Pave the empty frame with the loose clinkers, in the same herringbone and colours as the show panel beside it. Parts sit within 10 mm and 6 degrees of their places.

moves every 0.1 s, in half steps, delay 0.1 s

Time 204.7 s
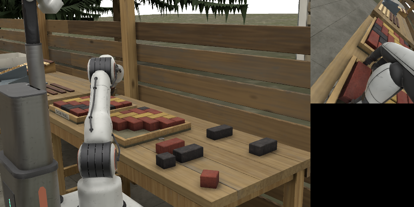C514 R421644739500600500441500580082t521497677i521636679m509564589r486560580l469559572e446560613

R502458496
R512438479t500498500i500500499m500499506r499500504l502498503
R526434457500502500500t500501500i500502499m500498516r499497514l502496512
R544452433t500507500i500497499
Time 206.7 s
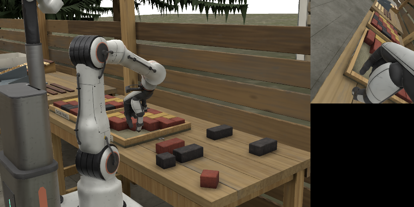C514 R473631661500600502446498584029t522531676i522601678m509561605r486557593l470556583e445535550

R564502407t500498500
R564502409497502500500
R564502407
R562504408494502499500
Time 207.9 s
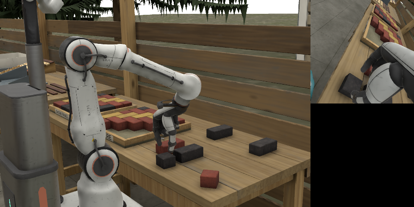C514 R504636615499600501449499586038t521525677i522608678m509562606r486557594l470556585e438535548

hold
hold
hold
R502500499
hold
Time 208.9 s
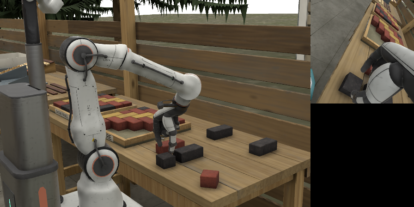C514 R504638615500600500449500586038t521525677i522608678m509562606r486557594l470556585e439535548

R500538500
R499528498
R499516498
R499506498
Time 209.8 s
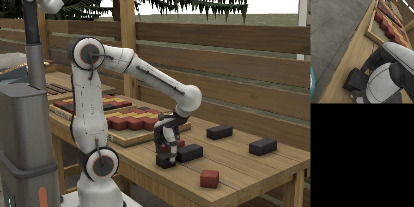C514 R504647615500600500449500586037t521526677i522607678m509562606r486557594l470556585e443535550

Rt500499500i500493500
Rt501513497i501488497m500500498r500500498l500500498
Rt502527493i503474493m500499495r500500496l500500496
Rt504540489i505465489r500500496l501500496
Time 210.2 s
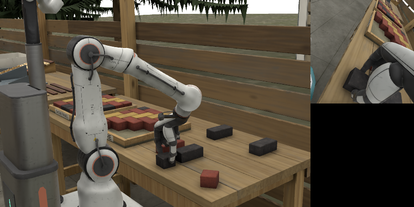C514 R504647615500600500449500586033t521527677i521603678m509562605r486557594l470556584e443535550

Rm500500495r500500496l501501496
Rt503539489i505464489m500500495r500500496l501501496
Rr500500496
Rm500500496r500501496l500501497
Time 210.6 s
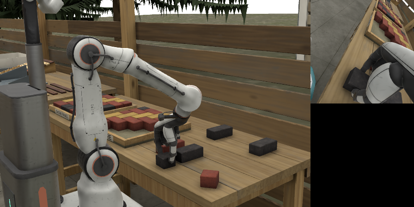C514 R504647615500600500449500586031t521530676i522603678m509561599r486557588l470557579e443535550

R499496498m500500496r500501496l500501497
R499482498
R500462500m500501496r499501496l500501497
R500432500
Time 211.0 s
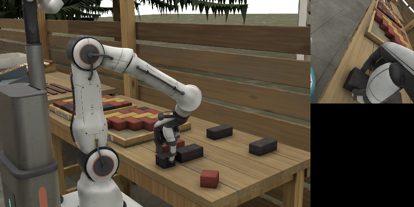C514 R504646615500600500449500586031t521530676i522603678m509561593r486558584l470558575e442535550

R495410506
R475416534500498500500m500502498r500502498l500501499
R455442565
R443470586498496501500
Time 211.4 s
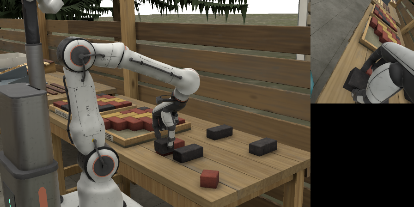C514 R502630618500600501449500586031t521530676i522603678m509563590r486559581l469559573e436535546

R439490591r499502499
R436500593503498500500
R439500591503498500500
R438500592
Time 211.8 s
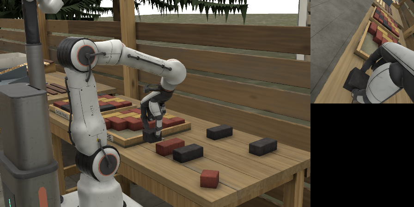C514 R490627637501600498447502585032t521530676i522603678m509564589r485561580l469560573e439535545

R438500592506498501500
R438500592506496501500
R438500592
R439502591506498501500
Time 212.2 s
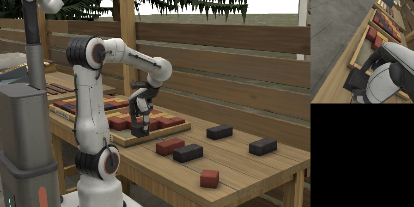C514 R476628658501600498445502583032t521530676i522603678m509564589r485561579l469560573e445535550

R438500592506498501500
R437500595504498502500
R440500593504498502500
R439500591506498501500
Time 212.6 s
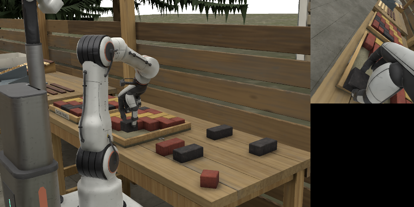C514 R463628679501600498443502582032t521530676i522603678m509564589r485561579l469560573e450535562

R438500592506498501500
R438500592506498501500
R440500593504498502500
R445500582503498500500
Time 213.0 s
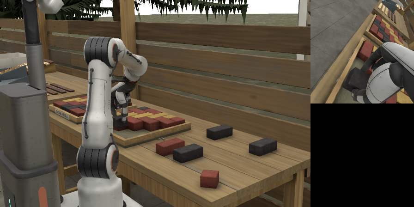C514 R450629699501600499442502581032t521530676i522603678m509564589r485561579l469560573e452539577

R454500571504498499500t504539489
R467498550
R482498530
R490496514504500502500
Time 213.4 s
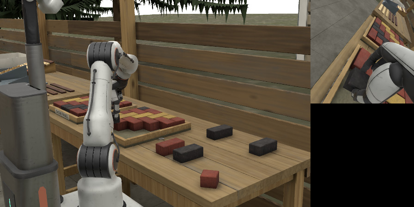C514 R440630714501600498440502580032t521530676i522603678m509564589r485561579l469560573e451544591

hold
R502496499
hold
hold
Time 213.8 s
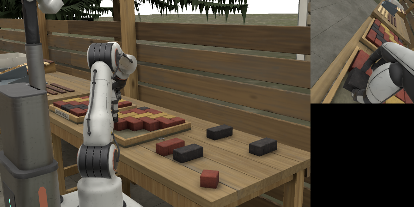C514 R438630716500600500440500580032t521530676i522603678m509564589r485561579l469560573e451544592

hold
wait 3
R502500496500502500500
R504506495500504500500
R502512496
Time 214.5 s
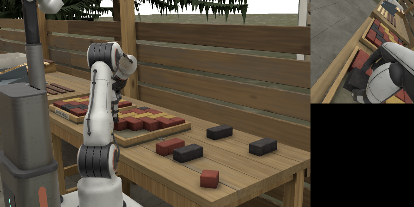C514 R439630716500600500441500581032t521530676i522603678m509564589r485561579l469560573e451544592

R502516499t505539489
R502520499
R503522498
R502524499
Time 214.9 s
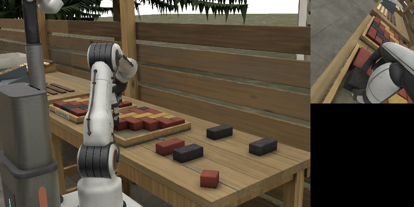C514 R439635716500600500442500581032t522530677i522603678m509564589r485561579l469560573e451545592

R500526500
R498526497
R499524496
R499518496
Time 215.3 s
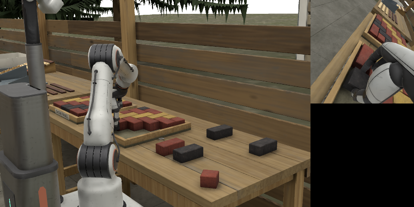C514 R439641717500600500442500581032t522530677i522603678m509564589r485561579l469560573e451546594

R500512497t503529493i503472493
Rt501510498i501490498
Rt500499500i500501500
Rt500499500i500501500
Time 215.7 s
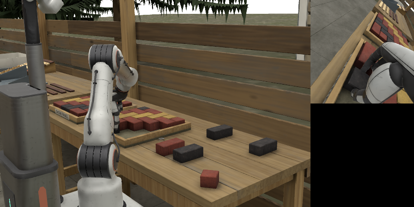C514 R439644716500600500442500581033t522529677i522603678m509564589r485561579l469560573e452546595

Rt500499500i500502500
Rt500499500i500502500
R499498498501500502500t500499500i500502500
R499494496509500506500t500499500
R501492492515500511500i500499500
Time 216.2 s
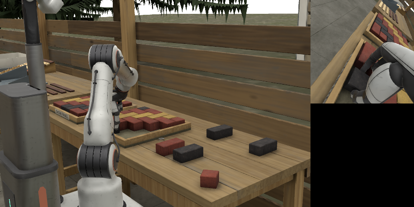C514 R439644716500600500442500581038t522526677i522606678m509564589r485561579l469560573e452546595

R502490489521500517500i500499500
R501490492525500519500t500499500m500499502r501499501l500499501
R502490496524500517500m500499504r501499502l499499502
R498492504519500513500r501499502
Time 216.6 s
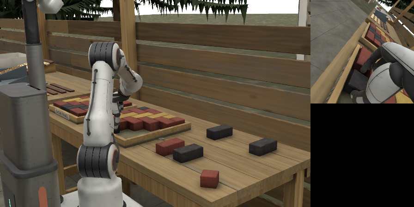C514 R439642716489598515443482580038t522525677i522606678m509564590r485561580l468560573e453543589

R491494511511500509500r500499502l500500502
R484498519l501499501
R482498520t500503499r499500501
R488498514
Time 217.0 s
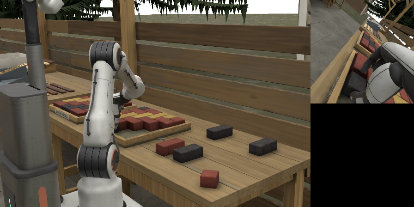C514 R437641719483596524444470578041t522522677i522606678m509563593r486559582l468559575e454543589

R495496506t500504499l501500500
hold
R499498498500500500500
Rt500503500
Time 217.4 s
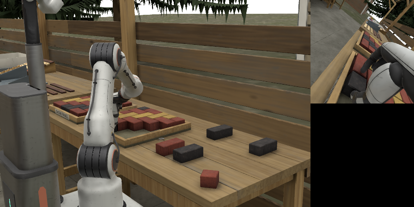C514 R436641721483596524444471578039t522524676i522606678m509563593r486559583l469558575e453544591

hold
hold
hold
R502482496499500498500t499500500i500502500
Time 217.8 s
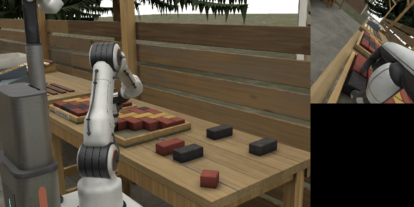C514 R435641721483596524444471578037t522526676i522606678m509563593r486559583l469558575e453544591

R503466493495500496500
R509450489490500492500t500498500
R519448482484500487500m500499505r500499503l501498503
R541460461476500483500m500499508l501498504
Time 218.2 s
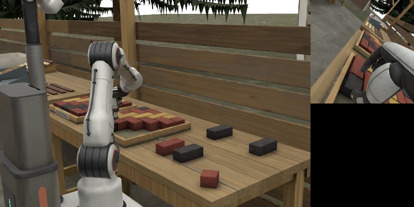C514 R437634719487597519443477579039t521525676i522608678m509563593r486559583l469558575e453543588

R562478442474500479500t500500501m500500508r501496505l501499503
R575490433479500483500m500500507r500497505l501500502
R576496430485500489500r500498505l501500502
R578500426l500500502
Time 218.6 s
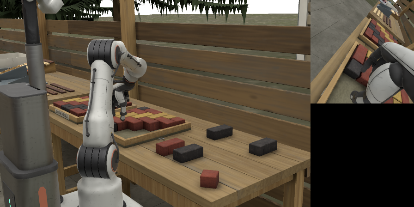C514 R451630706498600503442496581039t522525677i522608678m509562603r486556589l469556579e453541583

R578502426r500501502l500500502
R581502424497500500500m500500501r500501502l500500502
R578502426r500501502l501500502
R579502425r500501502l501500502
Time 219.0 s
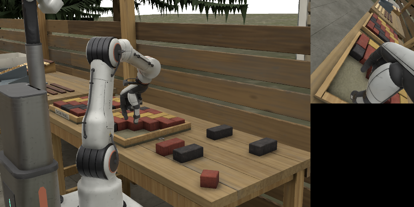C514 R467630691500600502442499582039t522525677i522608678m509562605r486556592l469556582e455538574

R578502426
R576502427l500499502
R578502423
R580502422497500500500
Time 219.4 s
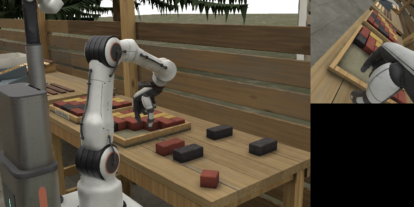C514 R484631675500600502442499582039t522525677i522608678m509562605r486557594l470556584e455536567

R579502425
R579502428
R578502426
R578502426
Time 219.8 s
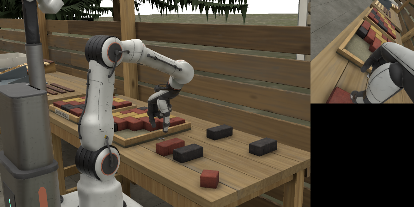C514 R501631659500600501442499582039t522525677i522608678m509562605r486557594l469555585e456536563

R578502426497502500500
R581504427
R577508429
R567514436
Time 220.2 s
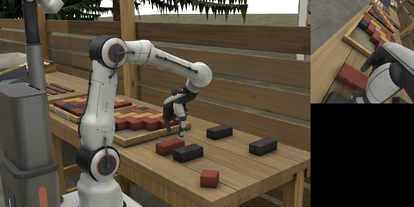C514 R517632643500600501443499582039t522525677i522608678m509562605r486557594l469555585e459536561

R554520448
R538520464
R524516478
R512508489
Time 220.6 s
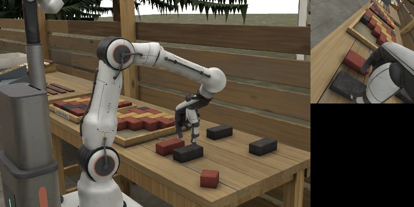C514 R527636633499600501443499582039t522525677i522608678m509562605r486557594l469555585e465537562

R502502496
hold
hold
hold
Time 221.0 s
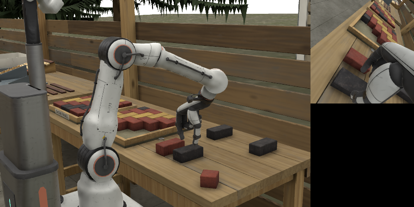C514 R528636633500600500443500582039t522525677i522608678m509562605r486557594l469555585e466538562

hold
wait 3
R497518500
R497536500
R497544500
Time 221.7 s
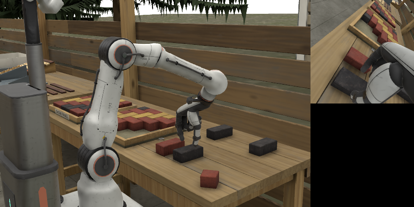C514 R528639633500600500443500582039t522525677i522608678m509562605r486557594l469555585e466538562

R499538498
R499528498
R499516498
R499506498
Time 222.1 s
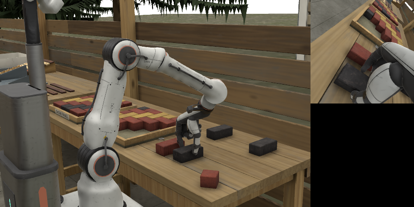C514 R528647633499600500443500582039t522525677i522608678m509562605r486557594l469555585e469539564

hold
hold
Rt500504500i500498500
Rt500510499i500492500
R499500498t500513499i500489500
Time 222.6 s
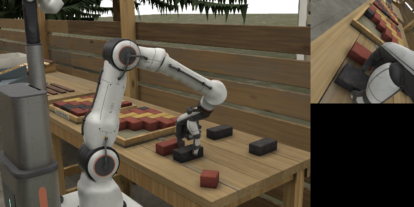C514 R528647633500600500443500582037t522526677i522607678m509562605r486557594l469555585e469539564

Rt500501500i500488500
Rt501513498i501489498m500500498r500500498l501500498
Rt502528493i503476493m500499495r500500496l501501496
Rt503541488i505466488r500500496
Rm500500495r500500496l501501496
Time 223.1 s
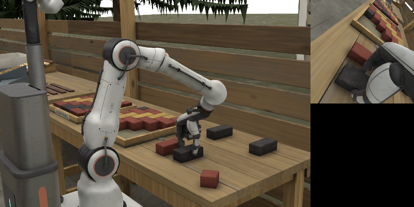C514 R528647633500600500443500582032t521528677i521602678m509562603r486557592l470555583e469539564

Rt503540489i505463489m500500495r500500496l501501496
Rt503539489r500500496
Rm500500496r500501496l500501497
R499496498m500500496r500501496l500501497
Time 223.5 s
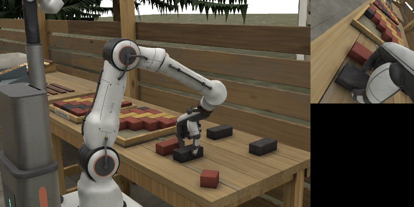C514 R528647633500600500443500582031t521530677i521602678m509561597r486557587l470557578e469539564

R499482498
R499462498m500500496r499501496l500501497
R498428501
R493404505m500501497r499501497l500501498
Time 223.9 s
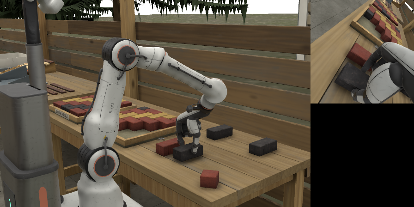C514 R528644633500600500443500582031t521530677i521603678m509561593r486558583l470558575e468538563

R471412528m500502498r500502498
R446438552
R429470566
R424486573500498500500
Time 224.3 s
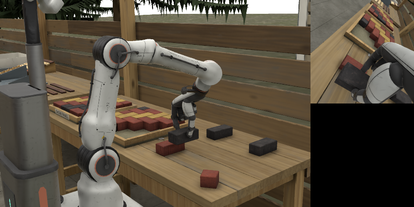C514 R522628639500600500443500582032t521530677i521603678m509563589r486560580l469559573e461536561

R420496578
R422498577
R421498575
R419498576
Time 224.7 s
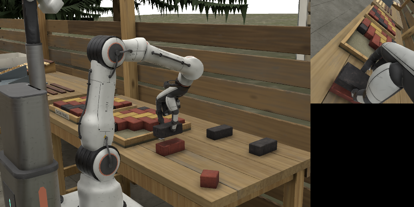C514 R506627656500600499442501582032t521530677i521603678m509563589r486560580l469559573e457536562

R420498578
R422498577504498499500
R422498577
R422498577
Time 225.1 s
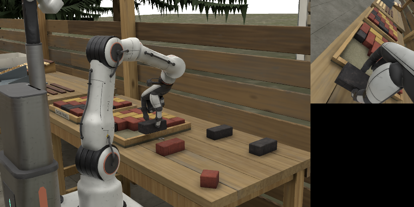C514 R489628673501600498442502581032t521530677i521603678m509563589r486560580l469559573e456537566

R422500577504500502500
R422498577
R422498577
R424496573
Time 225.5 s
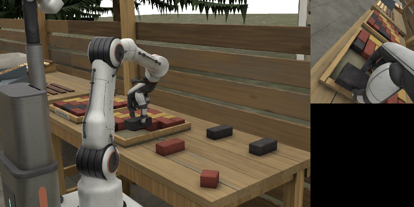C514 R472629690500600498441502581032t521530677i521603678m509563589r486560580l469559573e456538575

R430498568503498500500
R442496557
R458496541
R474494526
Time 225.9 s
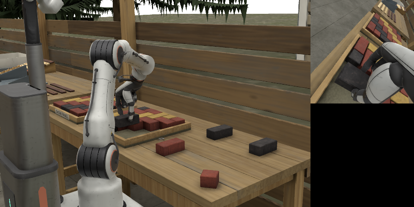C514 R457630705501600498440502580032t521530677i521603678m509563589r486560580l469559573e455541585

R488494511
hold
hold
R502494499503500500500
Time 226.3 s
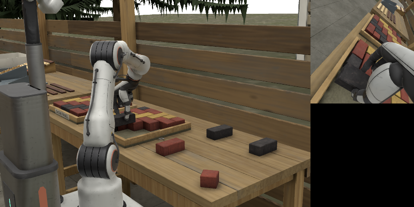C514 R454630708500600499440501580032t521530677i521603678m509563589r486560580l469559573e455542587

hold
hold
hold
hold
R499492496
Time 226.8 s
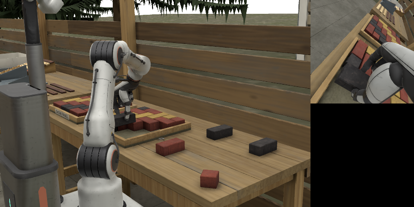C514 R454630709500600500440500580032t521530677i521603678m509563589r486560580l469559573e455542586

hold
hold
hold
R500508497
R502522499
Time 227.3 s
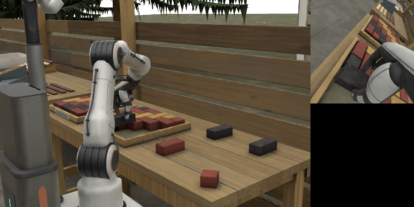C514 R454630708500600500440500580032t521530677i521603678m509563589r486560580l469559573e455542586

R502528499
R502522499
R500522497
R500526497
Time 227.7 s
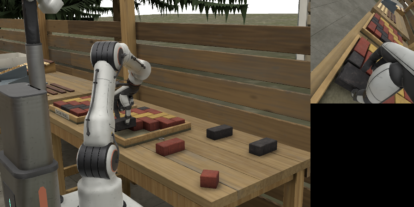C514 R454636709500600500440500580032t521530677i521603678m509563589r486560580l469559573e455543588

R499526498
R498522497
R498514497
R499508496t502530493i503472493r499501500
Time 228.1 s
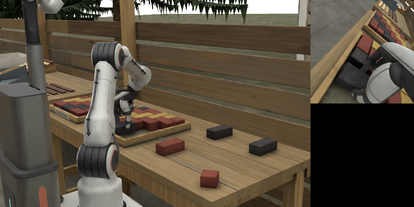C514 R454643709500600500440500580032t521530677i521603678m509563589r486560580l469559573e456544590

R500500497t501510498i501490498r500501500
Rt500499500i500501500r500500499
Rt500499500i501501500r500499500
Rt500499500i500502500
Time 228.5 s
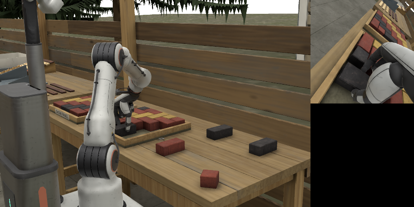C514 R454644708500600500440500580034t521528677i521604678m509563589r486560580l469559573e456544590

Rt500499500i500502500
Rt500498500i500502500
Rt500498500r500501500
R499498498501500502500i500499500
R499496496507500507500i500499500m500499507r500498503l501498505
R504494492516500513500m500499508r500498509l500498504
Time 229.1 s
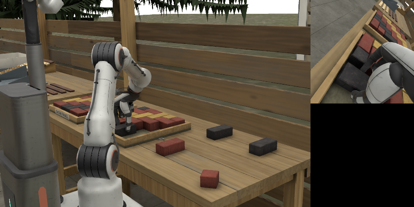C514 R454644709500600500440499580038t521525677i521607678m509563589r486560580l469559573e456544590

R506490491523500516500t500501500m500500508r500498508
R504488492525500519500m500499508r500499505l500499502
R500490497523500518500i500501500m499499507r500500503l500500502
R497492502519500516500r500500503l501500502
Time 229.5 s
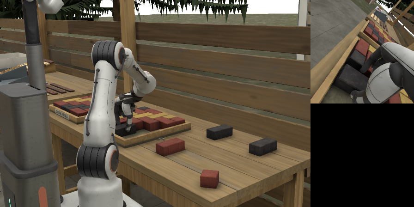C514 R454642708489598515441481579038t521525677i521606678m509562599r486557588l469557577e457542585

R489494512511500509500r500500503l501500502
R483498521t500504499r500500503l501500502
R482500523t500507499l500500502
R484500516t500507499l500500502
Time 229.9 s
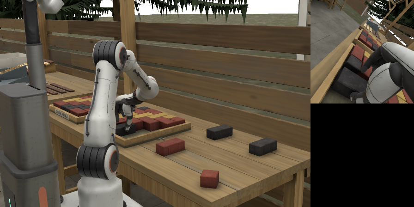C514 R452641711482595524443470577041t521521677i521607678m508561604r486557592l470557580e458542586

R490496507t500507499l500500502
R497496502t500506500
Rl501499502
hold
